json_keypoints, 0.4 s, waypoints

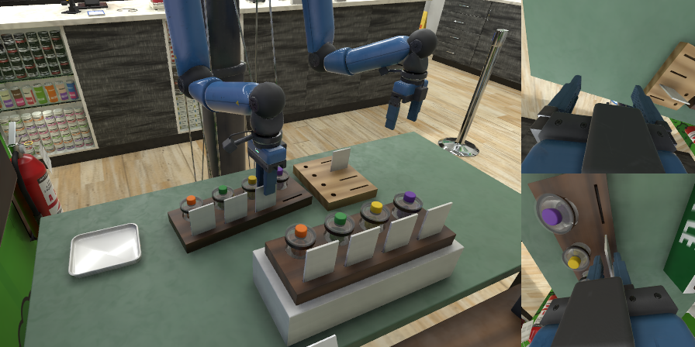R 445 -195 959, 0 0 -100, 100 -6 0, 22. L 456 296 1012, 0 0 -100, 0 -100 0, 94. Base. Camera 1001 -597 1466, -68 47 -56, 56 83 1
{"right": {"points": [444.3, -195.5, 1079.3, 423.9, -194.0, 959.2, 465.8, -196.7, 959.4]}, "left": {"points": [455.5, 296.1, 1131.7, 455.5, 239.2, 1011.7, 455.5, 353.2, 1011.7]}, "base": [0.0, 0.0, 0.000]}

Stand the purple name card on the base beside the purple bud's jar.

{"right": {"points": [444.9, -167.8, 1116.6, 423.6, -166.2, 996.7, 465.5, -168.9, 996.6]}, "left": {"points": [455.4, 296.2, 1131.7, 455.3, 239.2, 1011.7, 455.4, 353.2, 1011.7]}, "base": [-0.2, -0.6, 0.000]}
